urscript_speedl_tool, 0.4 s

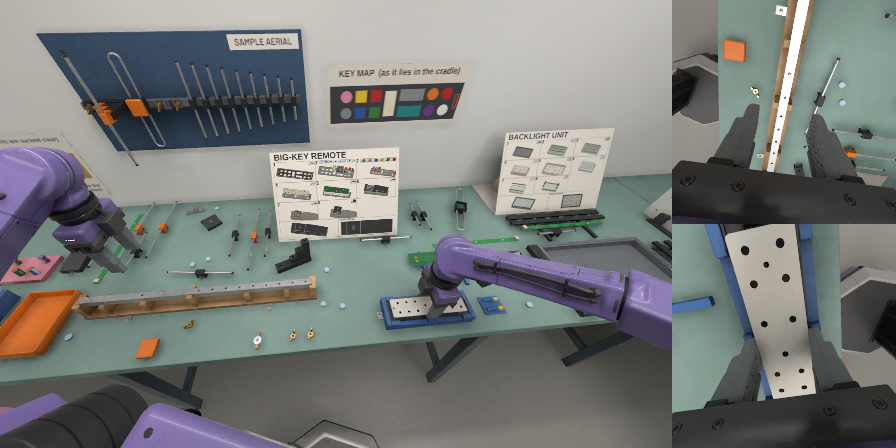R 247 620 309, 0 100 0, 10 0 -100, 49. L -455 428 323, 0 100 0, -9 0 100, 50. Base. Head 14 46. Camera 1520, 0 72 70, 100 0 0

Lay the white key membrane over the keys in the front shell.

speedl(in_tool([-0.001, 0.000, 0.013, 0.00, 0.00, 0.00]), a=5) # right
rq_move(135) # right
speedl(in_tool([0.000, 0.000, 0.000, 0.00, 0.00, 0.00]), a=5) # left
rq_move(120) # left
set_base([0.000, 0.000, 0.000])
set_head([0.00, 0.00])
